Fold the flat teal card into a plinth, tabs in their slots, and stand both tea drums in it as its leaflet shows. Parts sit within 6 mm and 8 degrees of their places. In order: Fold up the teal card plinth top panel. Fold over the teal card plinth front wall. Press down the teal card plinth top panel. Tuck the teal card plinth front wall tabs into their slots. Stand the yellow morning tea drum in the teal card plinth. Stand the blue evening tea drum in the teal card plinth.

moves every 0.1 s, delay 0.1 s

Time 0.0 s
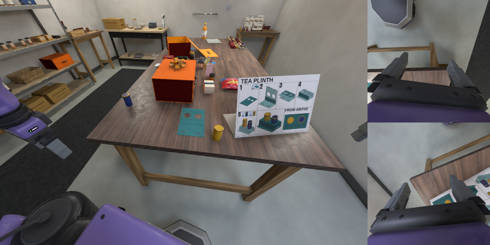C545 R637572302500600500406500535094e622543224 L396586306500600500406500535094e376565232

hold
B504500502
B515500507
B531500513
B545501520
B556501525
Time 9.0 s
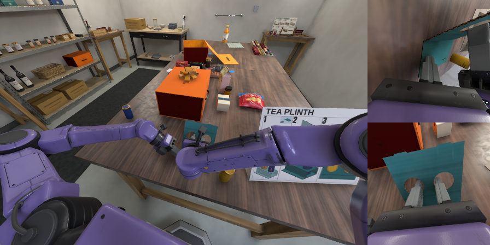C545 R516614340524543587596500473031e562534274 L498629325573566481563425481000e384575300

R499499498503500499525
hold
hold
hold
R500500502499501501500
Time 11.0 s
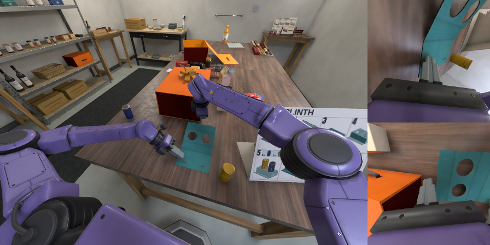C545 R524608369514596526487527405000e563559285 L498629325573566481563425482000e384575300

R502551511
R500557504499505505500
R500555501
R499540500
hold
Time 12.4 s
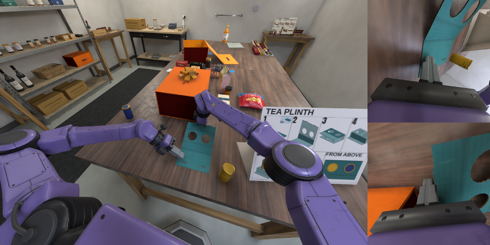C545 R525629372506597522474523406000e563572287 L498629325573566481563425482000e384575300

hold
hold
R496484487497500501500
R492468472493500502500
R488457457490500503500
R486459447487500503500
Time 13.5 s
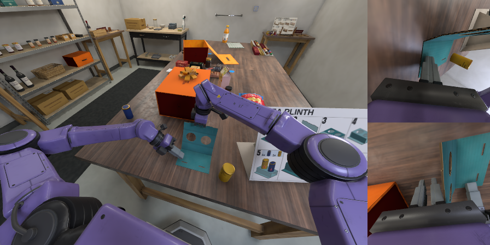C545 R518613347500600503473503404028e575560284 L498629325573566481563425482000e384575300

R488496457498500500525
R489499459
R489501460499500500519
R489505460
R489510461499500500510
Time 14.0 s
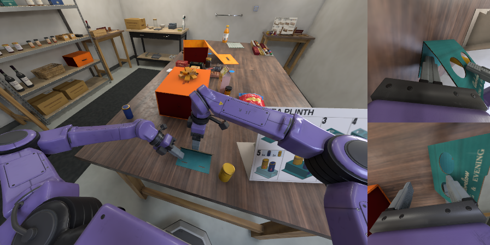C545 R513611331500600501473501404084e582559281 L498629325573566481563425482000e384575300

R490516465
R491521470
R494525480498499500500
R497528489 L500506501500500502500
R499527497
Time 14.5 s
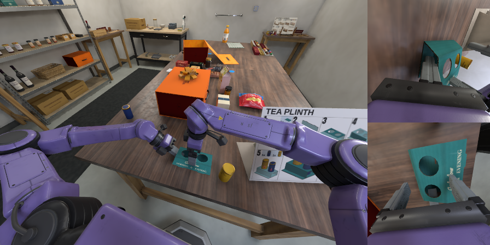C545 R510617320500600501473501404093e585563281 L498629325573566480563425482000e384575300

R500524501
R501519505
R502514508
R502509508
R502505508501500500495
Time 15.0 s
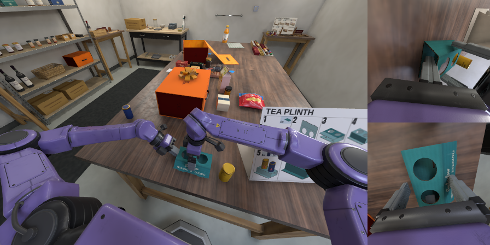C545 R510624320500600499473499404094e585566282 L498629325573565480563424482000e384575301

R502501508
R502500508502500500490
R503498509
R502499509501500500494
R502499509501500500500
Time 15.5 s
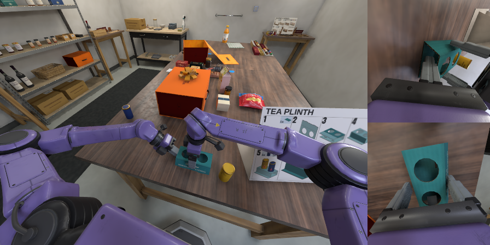C545 R511624321500600499473499404080e584566282 L498629325573565480563424483000e384575301

R502501509501500500493
hold
R501502506
hold
R501502504501500500490
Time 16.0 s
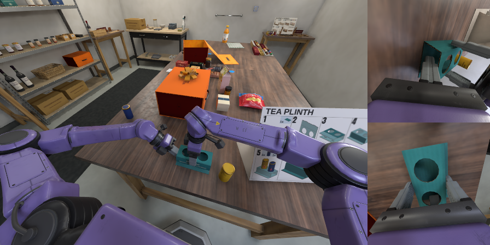C545 R511624323500600499473499404074e584566282 L498629325573566480563425482000e384575301

hold
hold
hold
hold
R500501503 L499502500
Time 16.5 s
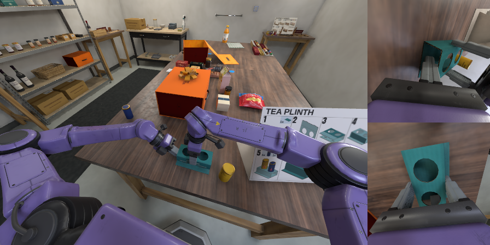C545 R511624323500600500473501404070e584566282 L498629325573566480563425482000e384575301

R501502504 L498497501
R501503504 L493496502
R501505503 L487495504
R500508501 L480493506
R501511499 L475490508
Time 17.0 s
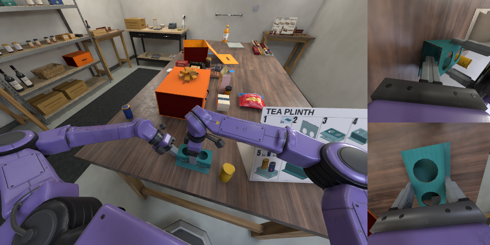C545 R511624324500600501473501404070e584566282 L495628325572566480564425482000e382575298

R500513498 L475486507
R500514498 L477484507
R500514499 L483487506
hold
hold
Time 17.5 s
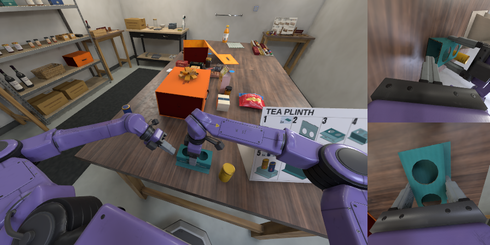C545 R511626323500600501473501404070e584567282 L487623327572567481564426482000e378577292

hold
L500500501
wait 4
L500501502
hold
hold
hold
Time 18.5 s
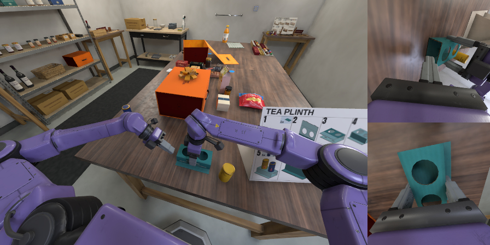C545 R511627323500600501473501404070e584567282 L487623328572567480564426482000e378577292

hold
R500504501500500500518 L497491501
R500500502 L492481505500501501540
R499489502 L483473519503506504540
R499477501 L475470534507512507540
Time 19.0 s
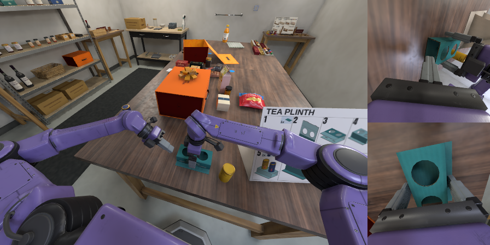C545 R511626323500600501473501404088e584567282 L484618330570568480565427479039e378576290

R499464500 L468469547511517510540
R502455499500500500487 L465469556513520512535e519483531
R511457494500501500500 L463468561513521513500
R521466486 L462468563514522514500
R531475479500502500500 L462467563514522514500
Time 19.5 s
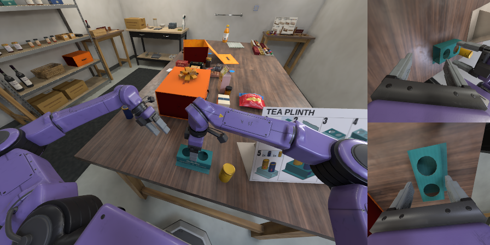C545 R514612321500600501472501404075e586560279 L470606351553582476566443451075e385570301

R538479475500502500500 L462467563514522514500
R541481473499503500500 L459469563514523514500
R542481472499503500500 L454474562514523515500
R542481472499503500500 L447482560515523515500
R542481472499503499500 L440490556515523515500
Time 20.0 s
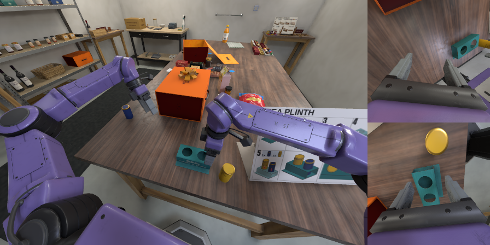C545 R527605313499600501469501405075e600556270 L456597372533592479558463427075e397560311

R542484471499503499500 L434498551515523515500
R542488471499503499500 L430505548515523515500
R538500474 L429513545515522516500
R533512477499503500500 L433521542515522515500
R526520482 L447529535513520514500
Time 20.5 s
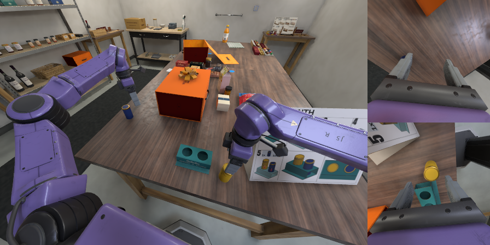C545 R542602303500600501466501406075e613556258 L431598391511599491538487408075e403555315

R519521487 L461533528511517511500
R512516492 L477526518508511508500
hold
hold
L499503501501501501500
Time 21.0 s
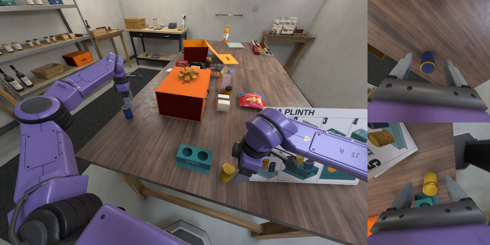C545 R547608299500600500465500406075e617559253 L421607398501600500525500403075e403558316

hold
L500501500
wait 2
R500499499
L500499499
R500499499
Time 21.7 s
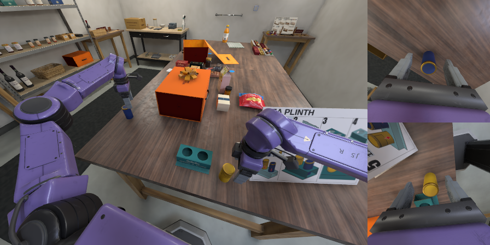C545 R547607299500600500465500406075e617559253 L421607397500600500524500403075e403558316

hold
L500500499
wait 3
R494507502 L494506497
R489513504 L488513495
R484521507 L482520492
R482524508 L480524492
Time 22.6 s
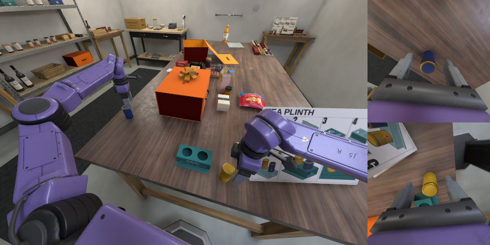C545 R546610300500600500465500406075e616560255 L419609397500600500524500403075e400559314

R484523507 L483523493
R489520504 L487520495
R494514502 L493514497
R497509500 L497509499
R499505500 L499505499
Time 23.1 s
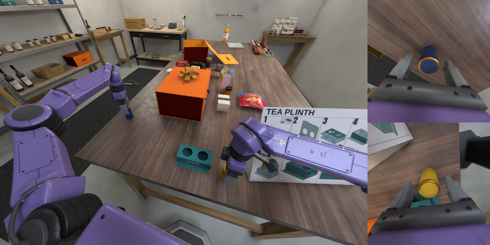C545 R541617302500600500465500406075e614563260 L414617394500600500524500403075e397562312

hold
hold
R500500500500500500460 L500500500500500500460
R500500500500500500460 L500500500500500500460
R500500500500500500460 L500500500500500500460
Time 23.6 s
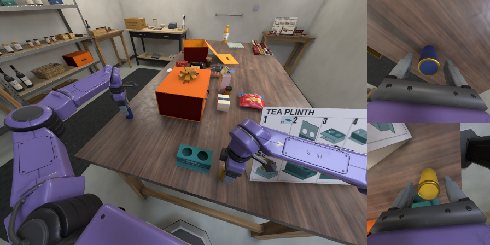C545 R541618302500600500465500406043e614563260 L414618394500600500524500403043e397562312

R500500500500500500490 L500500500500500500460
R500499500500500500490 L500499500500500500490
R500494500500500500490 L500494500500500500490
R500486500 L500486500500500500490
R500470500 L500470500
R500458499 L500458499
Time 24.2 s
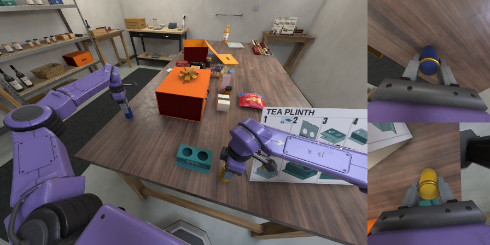C545 R541615302500600500465500406043e613562259 L414615394500600500524500403043e397561312

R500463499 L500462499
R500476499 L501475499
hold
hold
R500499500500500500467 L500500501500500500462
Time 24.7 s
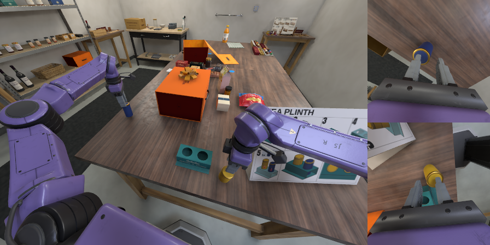C545 R541606302500600500465500406033e613557259 L414605394500600500524500403033e398558312

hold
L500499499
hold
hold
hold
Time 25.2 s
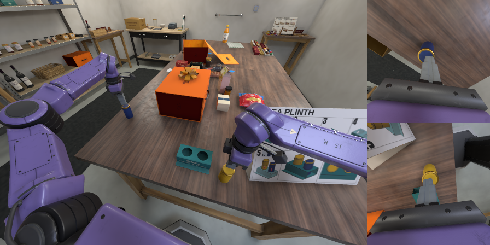C545 R541605302500600500465500406000e613557259 L414605394500600500524500403000e398558312

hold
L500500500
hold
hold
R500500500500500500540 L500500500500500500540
